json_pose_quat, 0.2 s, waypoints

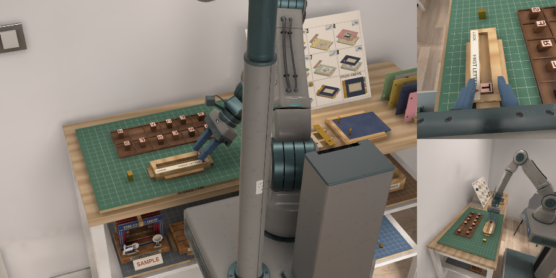R 466 79 876, -1 68 -73, 100 1 -1, 38. Base. Camera -822 492 1932, 76 -26 -60, -33 -94 -1
{"arm": {"position": [0.466, 0.079, 0.876], "rotation": [0.262, -0.655, -0.661, -0.256], "gripper": 0.038}, "base": [0.000, 0.000, 0.000]}

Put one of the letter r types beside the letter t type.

{"arm": {"position": [0.468, 0.077, 0.895], "rotation": [0.257, -0.643, -0.680, -0.243]}}
